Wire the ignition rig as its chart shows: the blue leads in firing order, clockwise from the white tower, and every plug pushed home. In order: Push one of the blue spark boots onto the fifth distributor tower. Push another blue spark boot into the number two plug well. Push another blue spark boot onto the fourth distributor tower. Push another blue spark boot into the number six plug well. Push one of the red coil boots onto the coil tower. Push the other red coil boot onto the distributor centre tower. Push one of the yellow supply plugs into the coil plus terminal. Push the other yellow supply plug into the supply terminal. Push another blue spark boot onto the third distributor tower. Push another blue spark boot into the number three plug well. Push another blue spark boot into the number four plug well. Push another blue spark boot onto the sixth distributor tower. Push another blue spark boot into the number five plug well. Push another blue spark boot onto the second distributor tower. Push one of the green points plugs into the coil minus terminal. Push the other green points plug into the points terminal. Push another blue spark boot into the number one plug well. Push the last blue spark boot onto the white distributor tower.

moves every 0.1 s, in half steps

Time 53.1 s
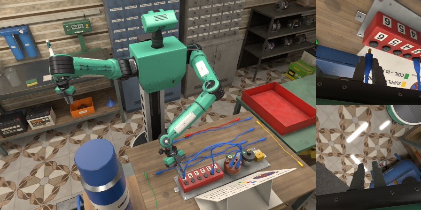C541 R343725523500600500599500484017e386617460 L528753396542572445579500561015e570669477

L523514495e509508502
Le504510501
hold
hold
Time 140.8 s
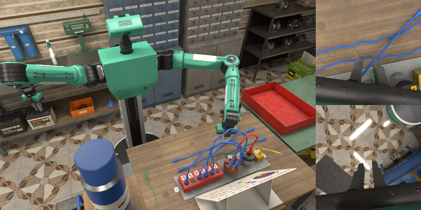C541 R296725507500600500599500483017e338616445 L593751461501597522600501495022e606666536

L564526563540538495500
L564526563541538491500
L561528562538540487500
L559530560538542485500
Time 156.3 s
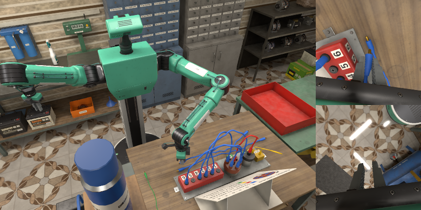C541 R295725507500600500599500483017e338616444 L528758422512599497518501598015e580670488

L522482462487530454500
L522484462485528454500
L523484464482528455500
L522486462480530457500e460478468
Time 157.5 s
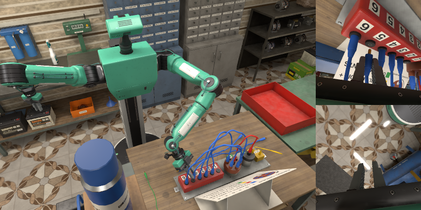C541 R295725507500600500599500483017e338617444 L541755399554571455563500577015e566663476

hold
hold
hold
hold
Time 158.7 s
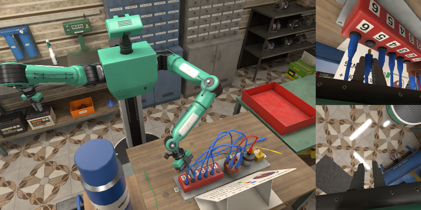C541 R295725507500600500599500483017e338617444 L540755399554571455563500578015e566663476

hold
hold
hold
hold
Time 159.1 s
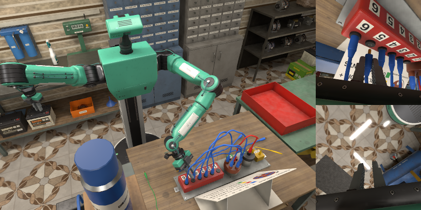C541 R295725507500600500599500483017e338617444 L540755399554571455563500578015e566663476

hold
hold
L500500502
L500504502
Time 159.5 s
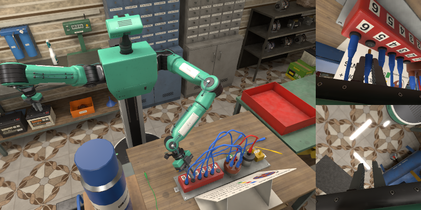C541 R295725507500600500599500483017e338617444 L540755399554571455563500578015e566663476

L500508502
L500510502
L500510502
L500510502
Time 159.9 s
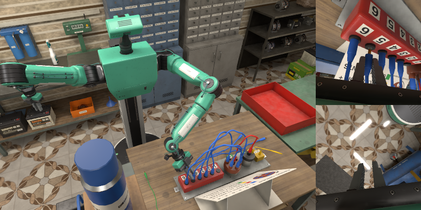C541 R295725507500600500599500483017e338617444 L540757399554571456563500578015e566665476

L500510502
L500510502
L500510502
L500512502
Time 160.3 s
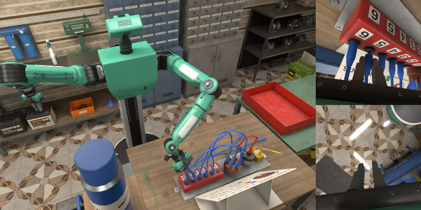C541 R295725507500600500599500483017e338616444 L540759398555571455563500578015e565667475

L502516502e498520498
L502514502e500524500
L502518502e503522503
L502522502e500524502
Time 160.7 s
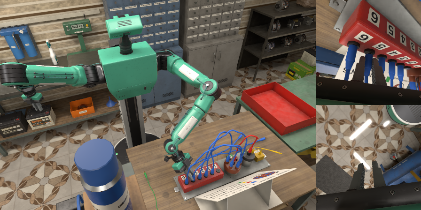C541 R295725507500600500599500483017e338617444 L540761399555570455563500578015e566670476

L502522502e500522502
L502516502
hold
hold
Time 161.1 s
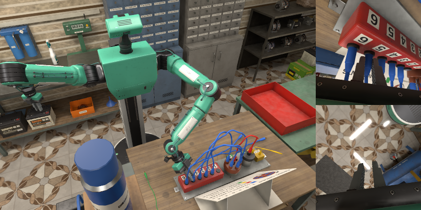C541 R295725507500600500599500483017e338616444 L540762399555570455563500578015e566671476

L502508502
L501502504503500503510
L501500504500500502507
L501498504500500502500
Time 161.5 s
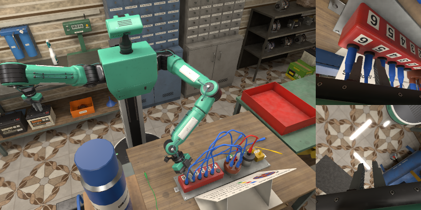C541 R295725507500600500599500483017e338616444 L540762398555571456563500578022e566671476

hold
L499494504
L496488509
L489478513
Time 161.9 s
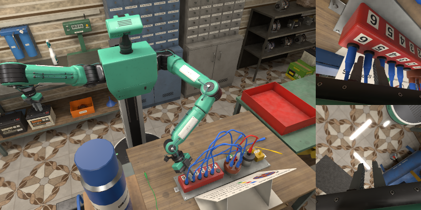C541 R295725507500600500599500483017e338616444 L540761399554571456563500578022e567671477

L477458524
L471440533e504462501
L496430544503504503500e530448524
Re504500499 L529434555506508507500e559444550
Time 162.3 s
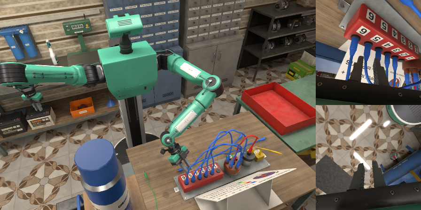C541 R295725507500600500599500483017e338617444 L536750405553572456564500577022e570663479

L565452567514520515500e592450588
L582468574523532521500e607452617
L587488575528540524500e599466627
L582494570530544524500e579474621
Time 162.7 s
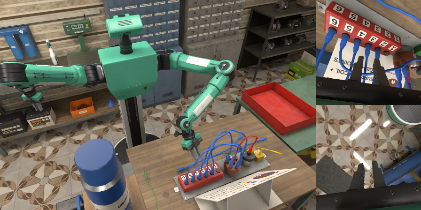C541 R296725507500600500599500483017e338616445 L550743420534584458578500562022e590653501

L579500566532546522500e562488611
L581504566533546517500e552512603
L585508567534544513500e541522589
L588512570535546510500e529514573
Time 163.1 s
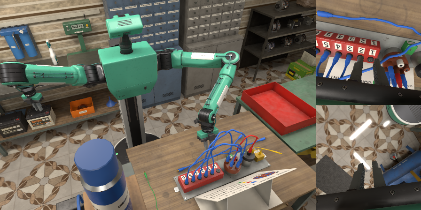C541 R295725507500600500599500483017e338616444 L567744434510596472594500533022e602654524

L588514570537546508500e518508551
L588518570538546506500e512510534
L587520568537546502500e506510519
L585522569536546498500e504518509
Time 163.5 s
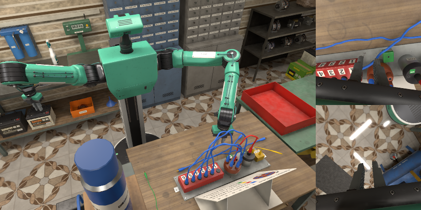C541 R296725507500600500599500483017e338616445 L586748448500600497600500500022e605656533

L585524567536546496500e503524503
L583526565537546492500
L580530564536546488500e498520490
Re503500497 L577530558534546486500e497526488
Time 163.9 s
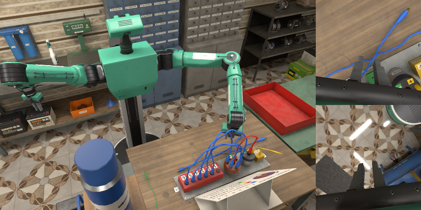C541 R296724507500600500599500483017e338617444 L601752460505598520596500471022e605660533

L574534557531548483500e500528490
L574536557527548482500e502528502
L571542558523542483500e500530510
L565544551515536486500e503522514
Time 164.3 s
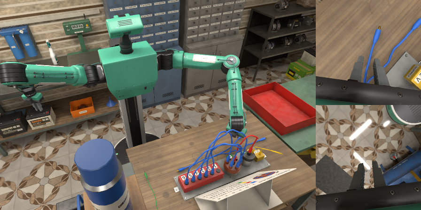C541 R296725507500600500599500483017e338616444 L619762474527589536579501439022e606666535

L552544537508524492500
L535542527503512495500
L516524515e500518510
Re502498500
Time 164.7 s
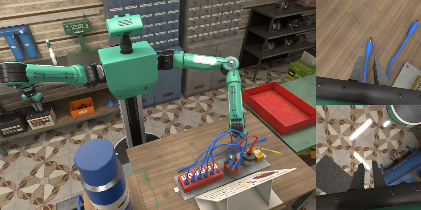C541 R296724507500600500599500483017e338616444 L627770480535587536571500430022e606670537

Le500502500
hold
hold
L516510515500502500500
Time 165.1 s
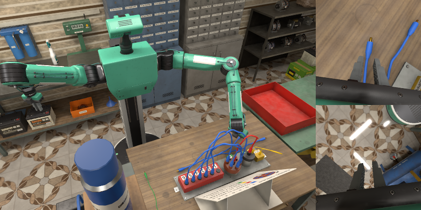C541 R296725507500600500599500483017e338616444 L627770480535587536571500430022e606670537

L529522530
L530528532500502500500
L522530524
L511528514
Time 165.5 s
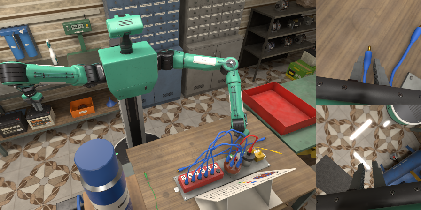C541 R296724507500600500599500483017e338616444 L633775485536587535570500429022e607672540

L506524509
L501516504
L501510504
L500506500
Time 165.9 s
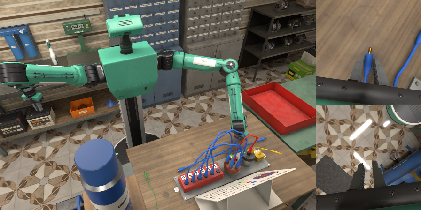C541 R296725507500600500599500483017e338616444 L633779486536587535570500429022e606674539

L500506500
hold
L498504502
L500504502498502500479
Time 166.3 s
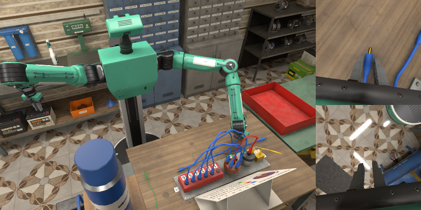C541 R295725507500600500599500483017e338616444 L634780486536586535570500429022e606674539

hold
hold
hold
hold
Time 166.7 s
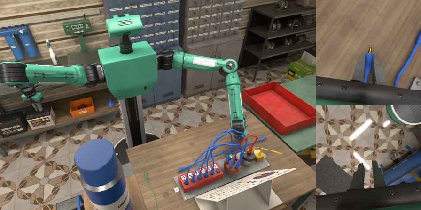C541 R295725507500600500599500483017e338616444 L633780486536587535570500428016e606674539

hold
hold
L493476489498498502500
L482450475495498505500e502476502
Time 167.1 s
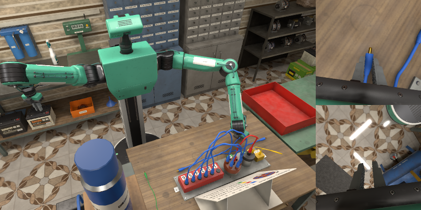C541 R295725507500600500599500483017e338616444 L633780486536587535570500428016e606674539

L469428454485494516500
L456422440473490527500
L455426436463488535500
L460438439459488538500
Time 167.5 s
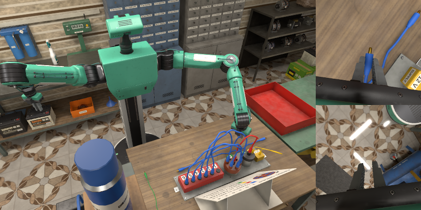C541 R295725507500600500599500483017e338616444 L625764474518596520574500433016e607668545

L463446439457486536500
L463448435457486536500
L463450435455486535500
L465450434454488533500e502498526
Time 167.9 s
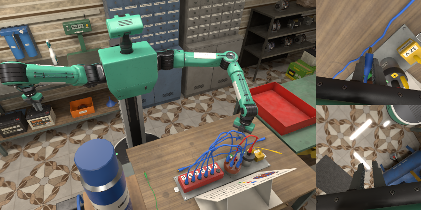C541 R296724507500600500599500483017e338616444 L618753460492599489580500441016e608668553

L467454436454488533500
L469458435452486533500
L471464437452486531500
L472468441451486530500
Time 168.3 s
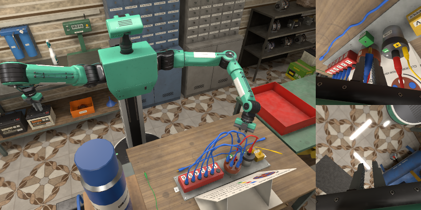C541 R296725507500600500599500483017e338616444 L611744446473586456586500448016e608670557

L475474444451486528500
L477482446450486526500
L482494447456488522500
L485506450463490519500
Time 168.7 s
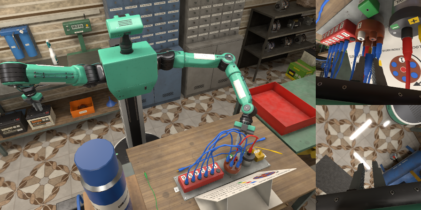C541 R296725507500600500599500483017e338616444 L607740434465560428590500456016e608676559

L489526461476492512500
L493540479489496505500e492546483
L496530491e493534487
hold
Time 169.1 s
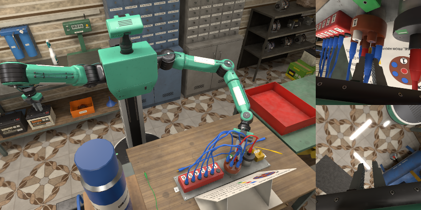C541 R296724507500600500599500483017e338616444 L605746428465550421591500459016e606685556

hold
hold
hold
hold
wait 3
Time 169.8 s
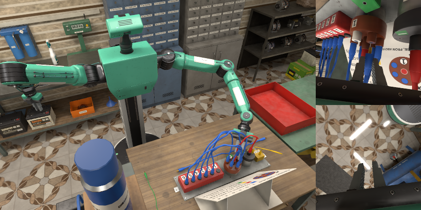C541 R296725507500600500599500483017e338616444 L605746428465550421591500459016e606685556

L496498501
L496502499
L496506499
L498508500
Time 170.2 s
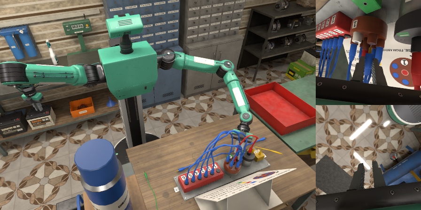C541 R296725507500600500599500483017e338616444 L604747427465550421591500459016e606686555

L500510502e497516497
L500510502e496520499
L498510502
L498508500
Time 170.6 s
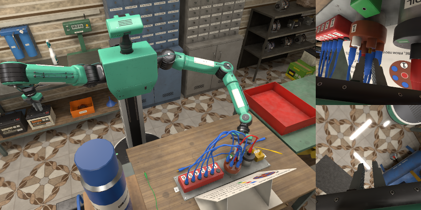C541 R296724507500600500599500483017e338616444 L605750427465550421591500459016e606689555

L498510500
L498514500
L498514500
L498514498
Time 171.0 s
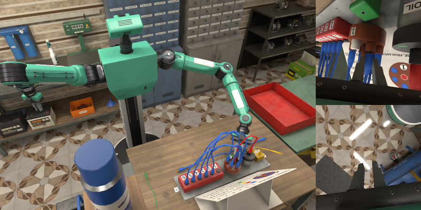C541 R295725507500600500599500483017e338616444 L605751427465550421591500459016e605690555

L498516498
L496520499e495520495
L496524499
hold
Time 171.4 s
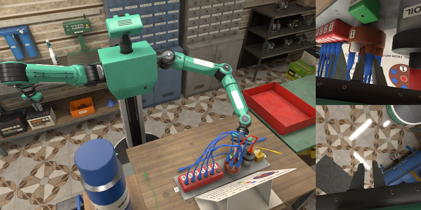C541 R295725507500600500599500483017e338616444 L605753427465549420591500460016e605692555

hold
L498514498
L498508500
L500502502502500500510
L500500502502500500506
hold
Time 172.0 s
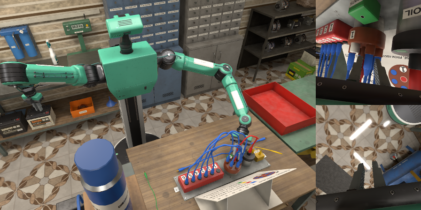C541 R296725507500600500599500483017e338616444 L605753427465550421591500459021e605692555

hold
L499494506
L503490512
L509482523
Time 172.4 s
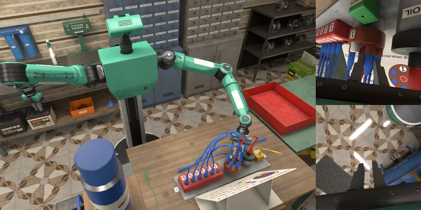C541 R296725507500600500599500483017e338616444 L605752428465550421591500459022e605691556

L518466541
L518452553
L484446537506500499500
L441450511513500495500
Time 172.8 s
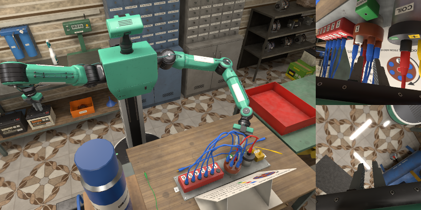C541 R296724507500600500599500483017e338616444 L607744437465552422592500460022e606685565

L409466490523500491500
L398482482532498487500
L397494480538494485500
L401500481540488485500
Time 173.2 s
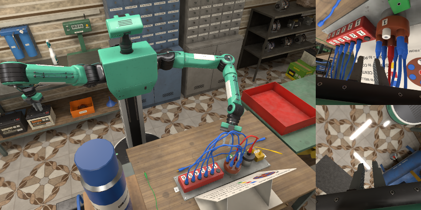C541 R296725507500600500599500483017e338616444 L586740433472570434592501461022e608677559

L401506481540484485495
L394508477542480484500
L389512474542478486500
L385514473542478488500
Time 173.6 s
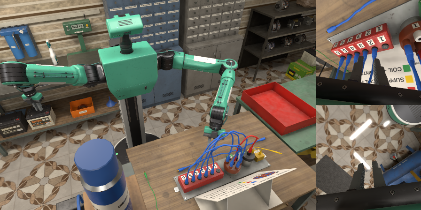C541 R296725507500600500599500483017e338616444 L564742428488589455597501474022e606676537

L386518475541478491500e451498349
L384520475541478493500e440496352
L384520475542478495500e423500351
L383522473542478497500
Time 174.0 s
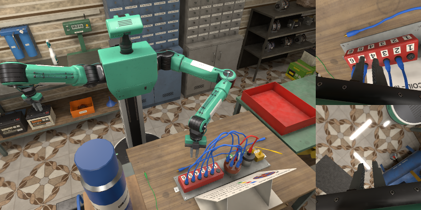C541 R295725507500600500599500483017e338616444 L540746422498599483600500491017e593676506

L383524473543478498500
L383528473543476500500
L385530473541476501500e379528394
L385530473542476503500e370532407
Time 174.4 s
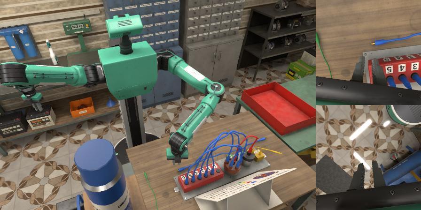C541 R295725507500600500599500483017e338616444 L518751416499599511600500506017e570680481

L386532475543476507500e361542419
L386538475541474509500e354550435
L392540475535472508500e355546451
L405540479524474507500
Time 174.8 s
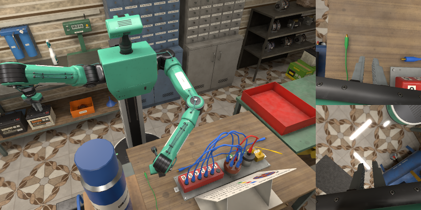C541 R295725507500600500599500483017e338616445 L490760409488590542596500527017e540690466

L423540485513480505500
L445542492505486503500
L469534497500492500500
L488518501
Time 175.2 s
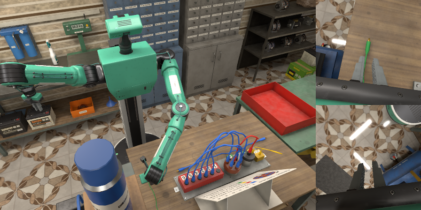C541 R295725507500600500599500483017e338616445 L477768407481586547593500538017e523696464

hold
L502498502
hold
L498500511
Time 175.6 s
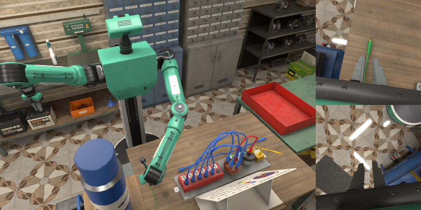C541 R295725507500600500599500483017e338616445 L477769406481586547593500538017e523696464

L491512531
L485522544498502500500
L487528542500504500500
L491530531
